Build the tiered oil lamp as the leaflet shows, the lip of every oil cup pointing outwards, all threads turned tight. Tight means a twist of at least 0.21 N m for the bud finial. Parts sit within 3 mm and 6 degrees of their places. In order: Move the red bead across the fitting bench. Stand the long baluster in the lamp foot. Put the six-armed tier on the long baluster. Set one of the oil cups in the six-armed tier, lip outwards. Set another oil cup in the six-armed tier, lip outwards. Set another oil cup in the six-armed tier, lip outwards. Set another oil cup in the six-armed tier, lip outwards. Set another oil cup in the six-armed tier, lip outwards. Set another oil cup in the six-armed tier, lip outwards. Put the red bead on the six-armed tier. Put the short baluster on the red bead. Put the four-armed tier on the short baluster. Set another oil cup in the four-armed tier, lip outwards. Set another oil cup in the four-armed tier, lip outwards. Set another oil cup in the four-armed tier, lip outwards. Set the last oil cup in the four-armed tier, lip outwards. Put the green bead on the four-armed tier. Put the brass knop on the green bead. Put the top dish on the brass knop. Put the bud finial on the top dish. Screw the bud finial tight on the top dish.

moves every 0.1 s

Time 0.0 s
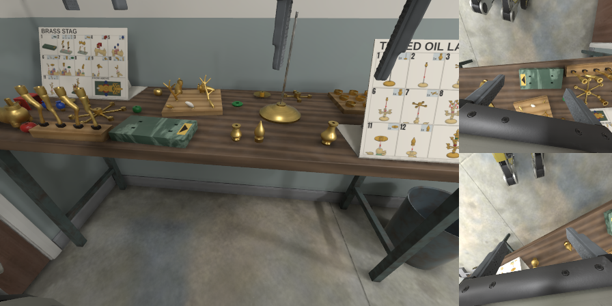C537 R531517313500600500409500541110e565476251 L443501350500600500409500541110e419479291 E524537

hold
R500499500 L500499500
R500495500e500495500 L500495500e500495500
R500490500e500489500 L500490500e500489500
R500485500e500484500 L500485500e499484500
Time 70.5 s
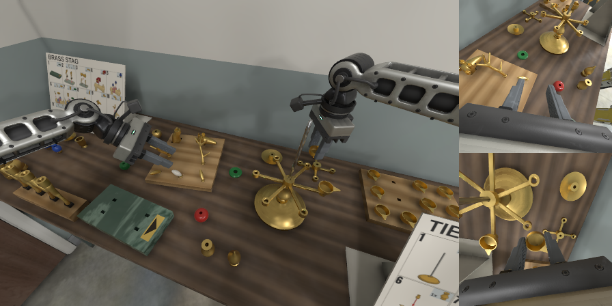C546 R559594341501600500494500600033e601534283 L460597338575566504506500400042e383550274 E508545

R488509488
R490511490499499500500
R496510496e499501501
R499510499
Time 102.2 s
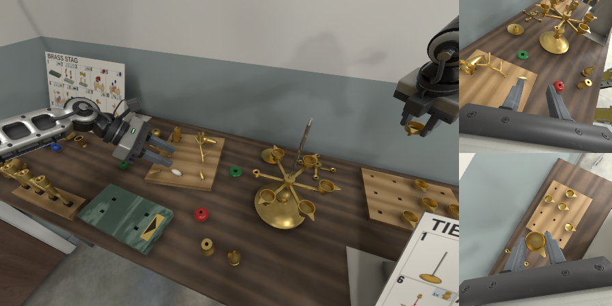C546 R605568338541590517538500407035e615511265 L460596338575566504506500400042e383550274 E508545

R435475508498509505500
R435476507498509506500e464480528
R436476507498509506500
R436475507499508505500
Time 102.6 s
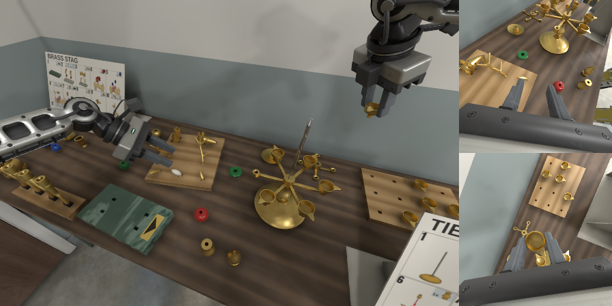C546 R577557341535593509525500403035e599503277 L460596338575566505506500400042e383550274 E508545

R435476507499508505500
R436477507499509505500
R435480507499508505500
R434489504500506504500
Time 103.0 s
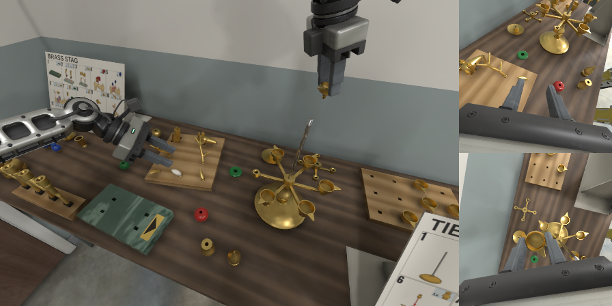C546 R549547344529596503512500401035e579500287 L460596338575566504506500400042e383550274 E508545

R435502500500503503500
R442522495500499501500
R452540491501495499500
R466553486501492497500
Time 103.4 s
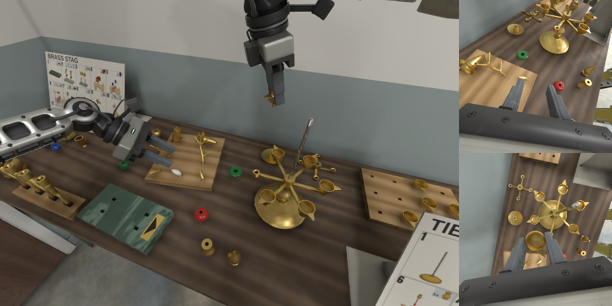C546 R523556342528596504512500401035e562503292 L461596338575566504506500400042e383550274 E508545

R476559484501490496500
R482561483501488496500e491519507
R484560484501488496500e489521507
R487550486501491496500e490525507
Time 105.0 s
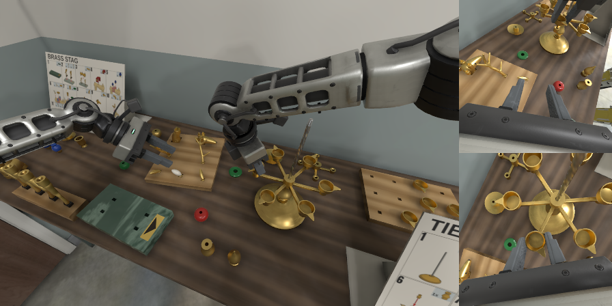C546 R519597331535593514535500407035e561519297 L460596338575566504506500400042e383550274 E508545

R498507493
R497504486
R497502481
R499500479
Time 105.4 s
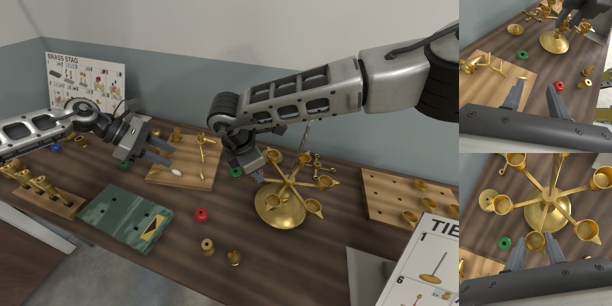C546 R518599326535593514536501407035e561520297 L460596338575566504506500400042e383550274 E508545

R501500478
R504500478
R506500479
R508499480
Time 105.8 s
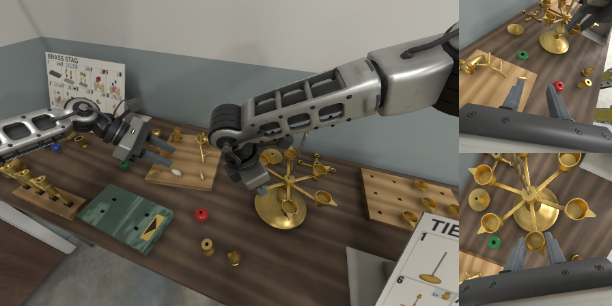C546 R519599316535593514536501407035e564518296 L460596338575566504506500400042e383550274 E508545

R510499481
R511500483
R507500490
R503500497
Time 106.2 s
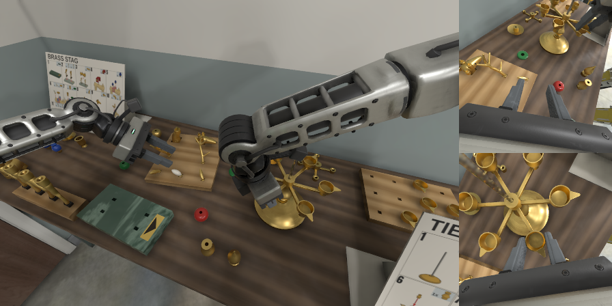C546 R523599309535593514535501406035e568517296 L460596338575566504506500400042e383550274 E508545

hold
hold
R500500500500500500513 L508506486500503500520
R499498499 L517513472500506500500
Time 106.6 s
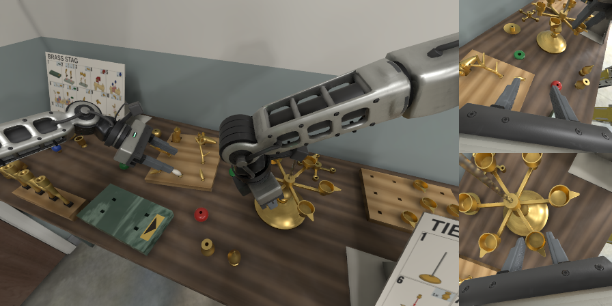C546 R523599309535593513535500406048e569516295 L463598334575566502502500400062e383550274 E508545

R496483497500498500500 L522520462500508500500
R496467495499495501500 L524525459500509500500
R512459494498487503500 L522533462500508500500
R531457493498478504500 L518538470500507500500
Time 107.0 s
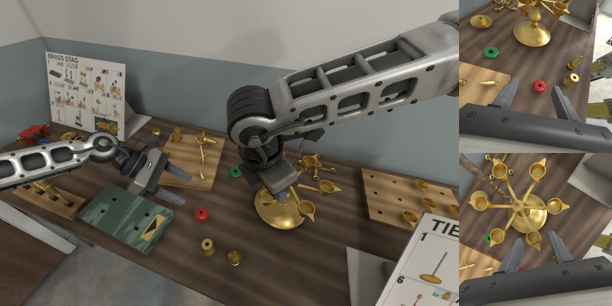C546 R526585307530594517549500413048e574510292 L473611318575566493490500400062e383554272 E508545

R544457493497472505500e566476463 L511536482
R549458494496471505500 L504530493
R553463498496473503500 L501517498
R558470503497477501500 L500506500
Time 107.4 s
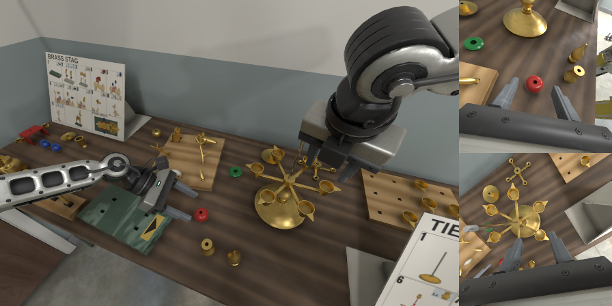C546 R548568306516596522580500440048e604503273 L475621315575566491488501401062e385559272 E508545

R563480509499483500500
R565489515502488498500
R564499521504493497500
R562509524505497496500e520518467
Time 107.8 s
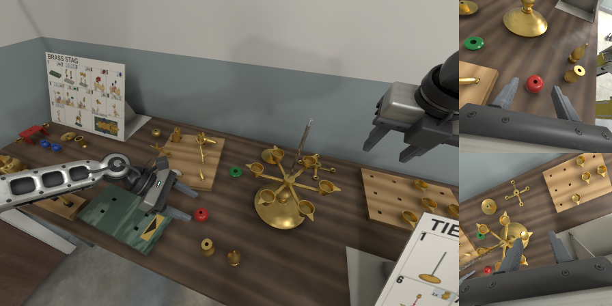C546 R576564313514595527588501453048e622512253 L474621315575566492488500401062e385559272 E508545

R556526524505499496500 L500500500
R547541521505500497500
R532555515503500498500
R519561510502500498500
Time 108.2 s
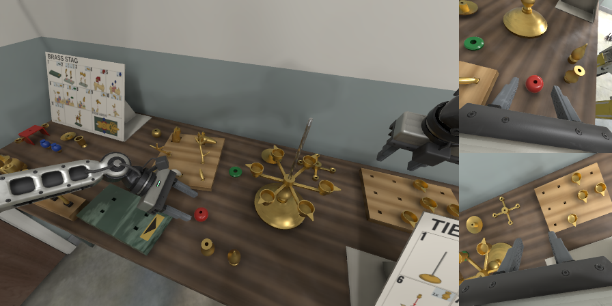C546 R593583321517593532589500454048e626521245 L474621315575566492488500401062e385559272 E508545

R509555506
R503543504e498508509
R500524502
R499507501
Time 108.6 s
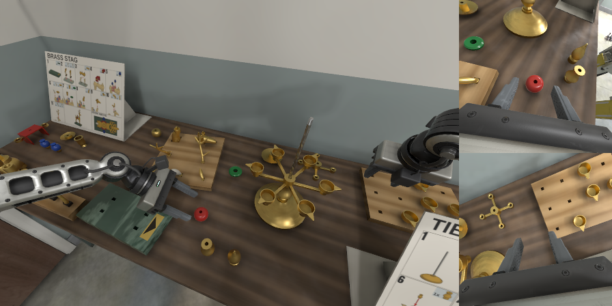C546 R595597322517593533589500454048e626525248 L475620315575566492488500401062e385559272 E508545

hold
hold
L507509499
L514517497
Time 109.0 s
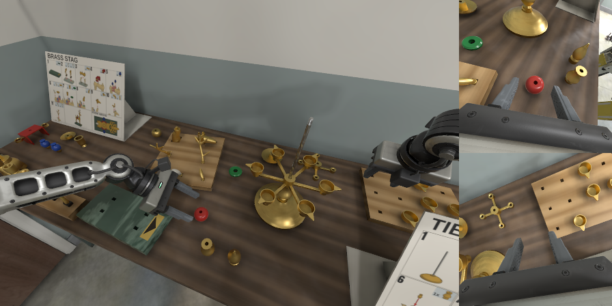C546 R595597322517593533589500454048e626525248 L477623315575566491488500401062e386560273 E508545

L514518497
L510514498
L508513499
L507512499
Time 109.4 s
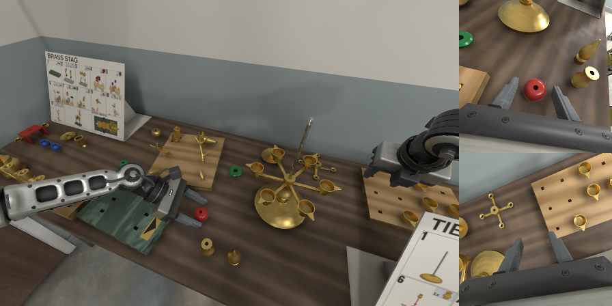C546 R595597322517593533589500454048e626525248 L481629314575566491488500401062e390565274 E508545

L504507499
hold
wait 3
L499500500
hold
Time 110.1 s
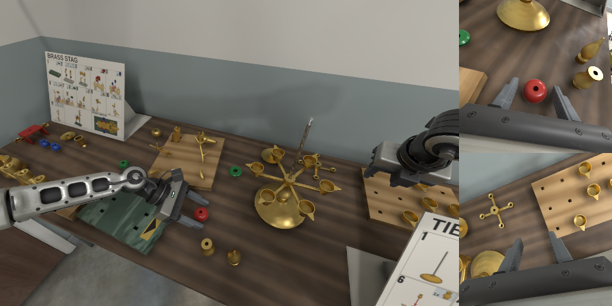C546 R595598322517593533589500454048e626525248 L482630314575566492488500401062e390566275 E508545

hold
hold
L500500501500500500460
L500500501500500500460
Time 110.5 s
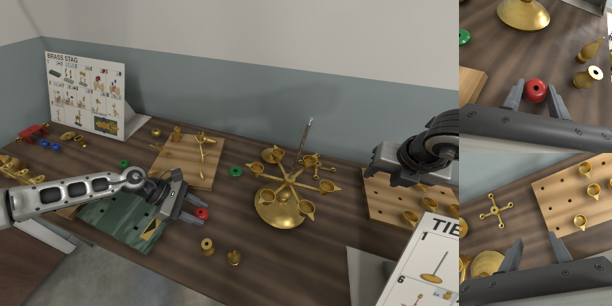C546 R595598322517593533589500454048e626525248 L481630314575566492488500401040e390566275 E508545

L500500500500501500460
hold
L500491500
L500475500
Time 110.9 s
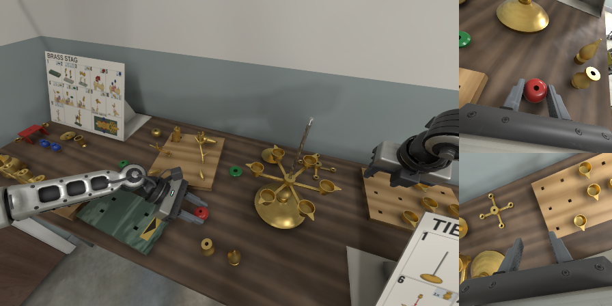C546 R595598322517593533589500454048e626525248 L481628314575566491488500401040e390565275 E508545

L500460500e490479501
L501450500e489474502
L509444501499499499500
L521442503499498499500
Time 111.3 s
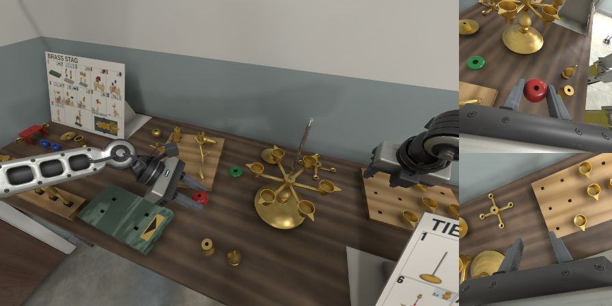C546 R595598322517593533589500454048e626525248 L484606314575566492489500401040e386556276 E508545

L532442504500497500500
L537444504500496500500
L539445504500495500500
L541446504500496499500
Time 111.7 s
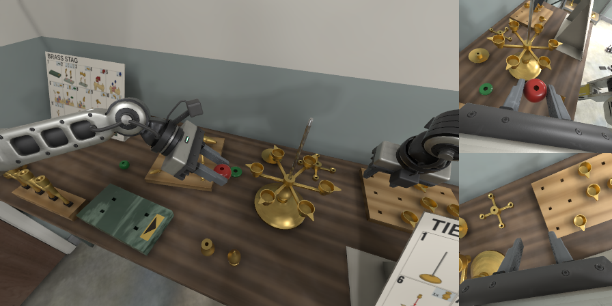C546 R595598322518593533589500454048e626525248 L500582316575566496495500400040e392552286 E508545

L542447505500496499500
L541447505500495500500
L541447504500495500500
L541448504500495499500e538472528
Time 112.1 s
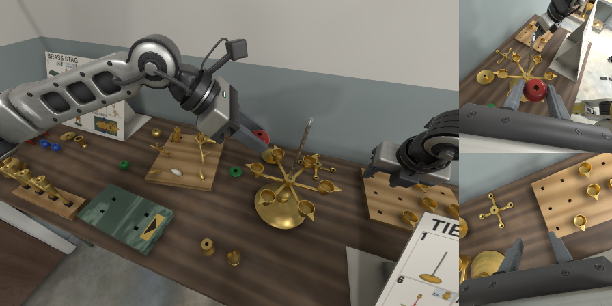C546 R595598322518593533589500454048e626525248 L518559318575566501501500400040e407545301 E508545

L536453504500496499500
L529462503500497500500
L519475502
L508489501501499499500
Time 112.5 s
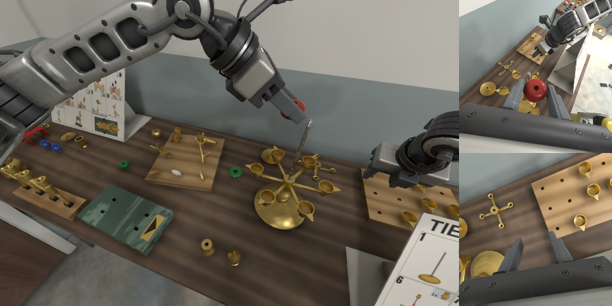C546 R595598322517593533589500454048e626525248 L529545319575566504505500400040e421535309 E508545

hold
hold
hold
L513502506
